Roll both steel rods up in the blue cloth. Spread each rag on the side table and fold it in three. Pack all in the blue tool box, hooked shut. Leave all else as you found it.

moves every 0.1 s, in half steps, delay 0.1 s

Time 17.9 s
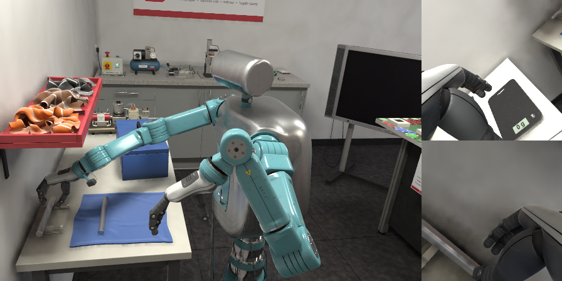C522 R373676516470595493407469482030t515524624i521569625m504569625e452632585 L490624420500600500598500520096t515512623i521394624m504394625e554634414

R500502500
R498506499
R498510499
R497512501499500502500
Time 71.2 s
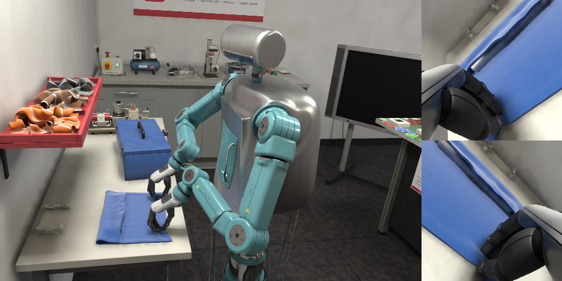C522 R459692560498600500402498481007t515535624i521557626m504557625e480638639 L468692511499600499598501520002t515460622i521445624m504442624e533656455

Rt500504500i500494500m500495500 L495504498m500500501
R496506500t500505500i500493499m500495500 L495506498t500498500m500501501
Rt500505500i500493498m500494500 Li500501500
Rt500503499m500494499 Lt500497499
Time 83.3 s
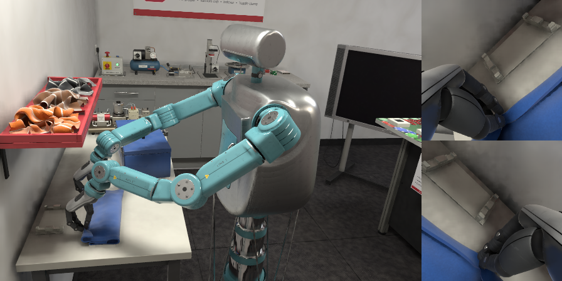C522 R393686548510599502402511481000t514540624i521544624m505549625e459624606 L405686499511599502597489520000t515460623i521446625m504448624e492634474

R486502498 L486502496
R486502498 L488504497
R487502499 L488504497
R488502497 L488502497
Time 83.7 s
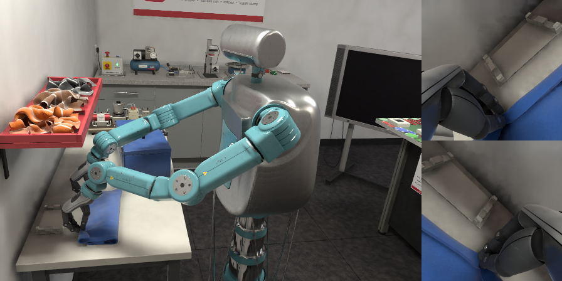C522 R390687547510599502402510481000t514540624i521545624m505549625e459623603 L402687498511599502597489520000t515460623i521446625m504448624e490632476

R490502498 L492500499
R494502499 L494500499
hold
R498500499 L498500499
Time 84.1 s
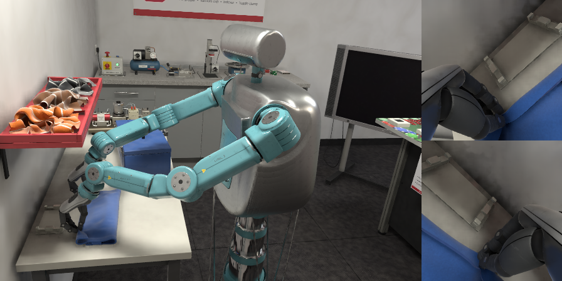C522 R388687547510599502402510481000t514540624i521545624m505549625e459623601 L401687498510599502597489520000t515460623i521446625m504448624e489630478

hold
hold
hold
R502504501 L500506500
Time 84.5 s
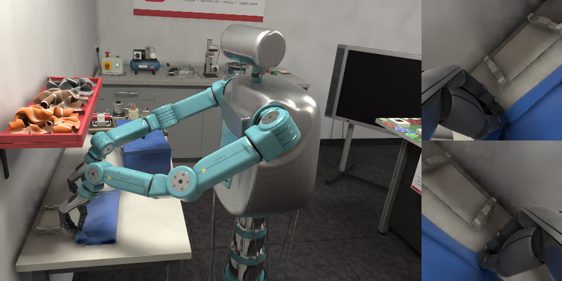C522 R388687547510599502402510481000t514540624i521545624m505549625e459622601 L400687498510599502597489520000t515460623i521446625m504448624e488630478

R504510500 L500510500
R504514500 L502512501
R503512499498500499500 L501512503
hold
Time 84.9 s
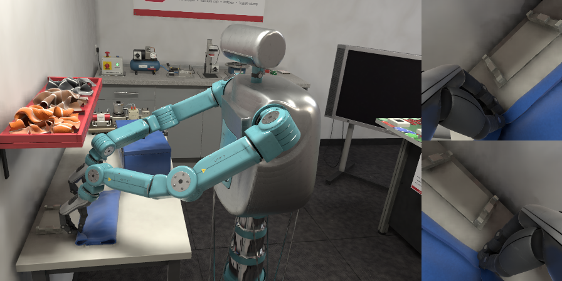C522 R389689547510599502402510481000t514540624i521545624m505549625e459623600 L401689498510599502597489520000t515460623i521446625m504448624e489631478

hold
hold
R498498499502498501500t503517493i498493497m500496497 L498496499t501486495i500510496m500502499
R496494500t502503498i500505501m499507500 L496492498t500498499i500499499m500493501
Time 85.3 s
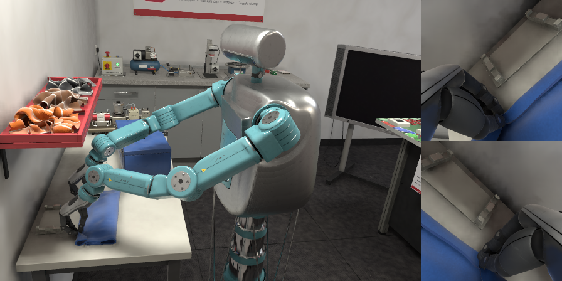C522 R389689547510599501402510481000t514540624i521545624m505549625e459624600 L401689498510599502597489520000t515460623i521446625m504448624e489631479

R496486500t501487500i502521503m500515500 L496486498499500502500t500513500i500487500m500484501
R498482499499500502500t502481500i502525501m500518500 L498482499t499518501i500483500m500483501
R500478500i500522500 L498478499498500504500t500519501i500483500m500486500
R500476500500500504500m500510500 L498476499t500510500i500491500m500493500
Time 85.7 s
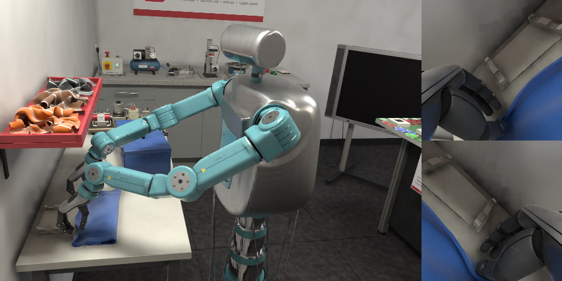C522 R388687546509600502403509480021t515528624i522564626m504564625e459623601 L400686498509600502598491520024t515472624i521433625m504433625e488630478

R497478501 L500480500498500504500t500503500i500497500
R497482501 L500482500
R500486500499500502500 L500488500i500501500
R501490498 L498490499
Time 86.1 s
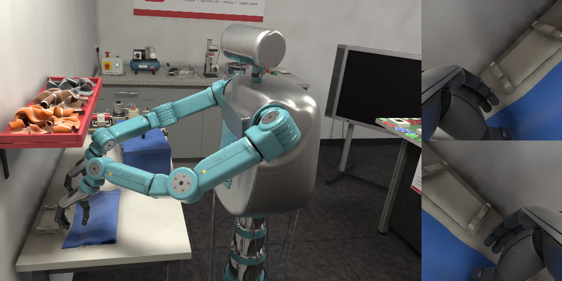C522 R388682547507600502402508480035t515522624i521572626m504571625e458622603 L400682497507600501598493520036t515478624i521428625m504428625e489631476

R500496500
L500498500
hold
hold
R508494501t500495500i500506500m500506500e497496512 L505494502501502503500t500506500i500494500m500494500
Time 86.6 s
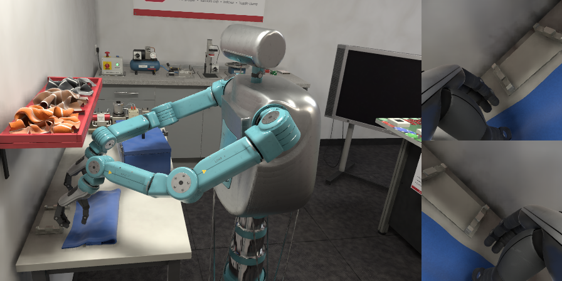C522 R388681546507600502402507480035t515521624i521572626m504571625e458621604 L400681497507600501598493520035t515478624i521428625m504428625e489630476

R517488501499498502500t500489500i500511500m500512500e497496527 L513488506500504504500t500512500i500488500m500488500
R530480502498496504500t500484500i500516500m500516500 L523482508500504504500t500517500i500483500m500484500e517514472
R539478502498494505500t500487500m500513500 L529478513500506504500i500488500
R546478500498494505500 L535478515499506506500
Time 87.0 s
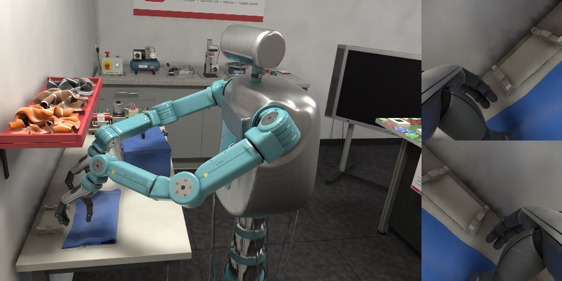C522 R391679547505600501402505478055t515512624i521582626m504582625e458621609 L402679499505600501598495518056t515488624i521417625m504417625e491633473

R549484502498494505500 L540484518499508506500
R552490501498494505500 L542488519499508506500
R552498501498492504500 L545496518500508504500
R552502501500492504500 L548504519499508502500
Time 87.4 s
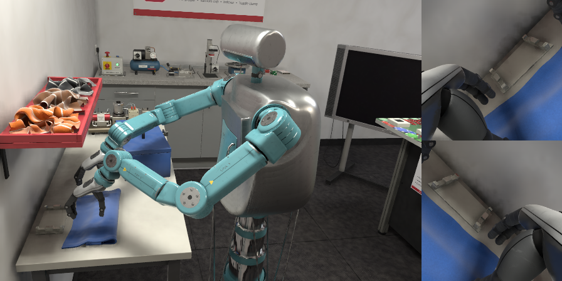C522 R401675547500600500403500474069t515505624i521589626m504589625e460623618 L410675502499600500599501512069t515496624i521411625m504411625e497638467

R552506501501494503500 L548506521499508502500
R546508500499494502500 L542508519499506502500
R538510499499494502500 L535510515501504503500
R526508501 L526510511
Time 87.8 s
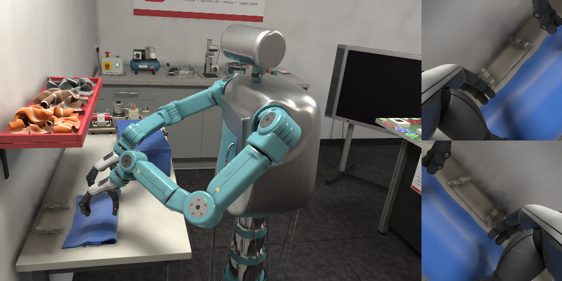C522 R412676547497600499405497469070t515505624i521589626m504590625e463626624 L420676506497600500600503507070t515496624i521411625m504411625e503643464

R518508499500498500500 L518508508500502500500
R509504500
hold
L500500500
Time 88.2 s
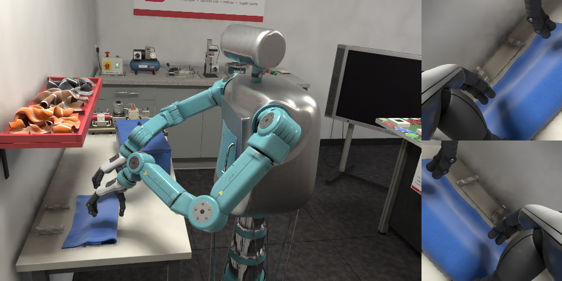C522 R416677547496600499406496467070t515505624i521589626m504590625e465627625 L424678508496600500600504506070t515496624i521411625m504411625e506645463

hold
Rt500505500i500498500m500497500 Lt500496500i500504500m500503500
R497500497501498498500t500507500i500496500m500495500 L496500500500502500500t500493500i500506500m500505500
R492500494502496496500m500495500 L490500502499504497500i500506500
R489502491502494495500t500506500i500496500m500495500 L487502505501506494500t500495500i500506500m500505500
R485504489503494493500i500496500m500495500 L484504506501506492500t500495500i500505500m500505500
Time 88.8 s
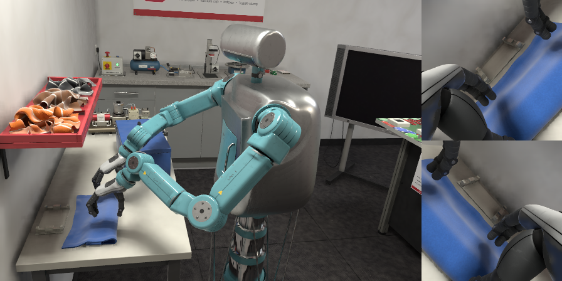C522 R415678546498600499406498466060t515510624i521586626m504585625e464627625 L423678508497600500600503504060t515490624i521416625m504415625e505644464

R485508489503494493500t500504500i500496500m500495500 L481506503500506491500i500505500m500505500
R483508488501492492500t500504500i500495500m500495500 L479508502500506491500t500496500i500505500m500505500
R483510490502492490500t500504500i500495500m500495500 L481510503500508491500t500496500i500505500m500505500
R484512493504494491500i500495500m500495500e489488480 L484512502500506491500t500496500i500505500m500504500
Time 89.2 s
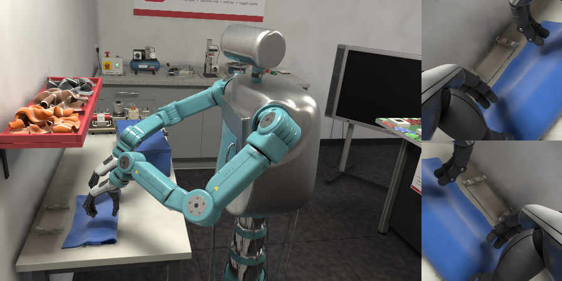C522 R412679544504600501408504461051t515515624i521581626m504580625e462625621 L419679509504600500600496500049t515486624i521422625m504421625e501641466

R487518494503496493500t500503500i500495500m500495500 L485516500500504491500t500496500i500505500m500504500
R486520496503498493500t500503500i500494500m500495500 L485520500501502492500t500496500i500504500m500504500
R488522497503500493500t500504500i500494500m500495500 L487522499501500494500t500496500i500504500m500504500
R492520499t500504500i500494500m500495500 L492522499500500496500t500496500i500504500m500504500
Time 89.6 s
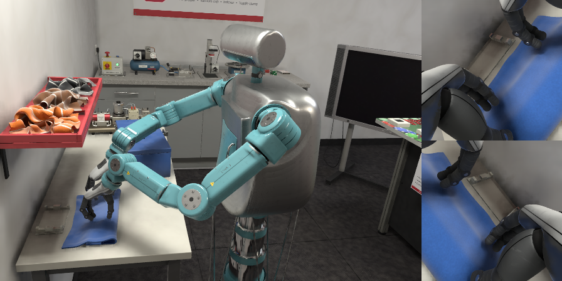C522 R409682543510599504410511459041t515518624i521574626m504574625e460624616 L416682509510599500599490496039t515481624i521428625m504426625e497639469

R496516500502500496500t500504500i500494500m500495500 L495516498500500496500t500496500i500504500m500504500
R497512501t500504500i500494500m500495500 L496510498t500496500i500504500m500504500
Rt500504500i500494500m500495500 L498504499t500496500i500504500m500504500
R498502499t500504500i500494500m500495500 Lt500496500i500504500m500504500
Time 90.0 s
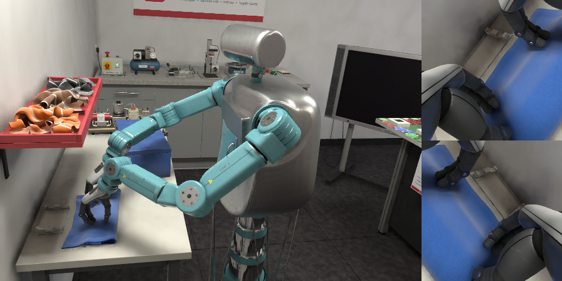C522 R408686543513599506410514459030t515523624i521567626m504567625e460625613 L415686509514599500599486496030t515477624i521433625m504431625e496638471

Rt500504500i500494500m500495500 Lt500496500i500504500m500504500
Rt500504500i500494500m500495500 Lt500495500i500504500m500504500
Rt500505500i500495500m500495500 Lt500495500i500504500m500504500
R502500501t500505500m500495500 L502502501t500495500i500505500m500504500
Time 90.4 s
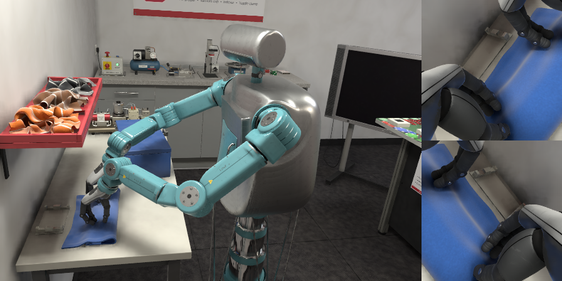C522 R408686543513599506410514459020t515526624i521561626m504562625e460625613 L415686509514599500599486496022t516473624i521437625m504435625e496638471

R504502502t500505500 L504504500t499495500i500505500m500504500
R508506501t500505500 L508506501t499495500m500504500
R512506503500502500500t500506500 L512506503498498499500t500495500m500504500
R515506505t500505500 L514506502t501494498i500504498m500502499
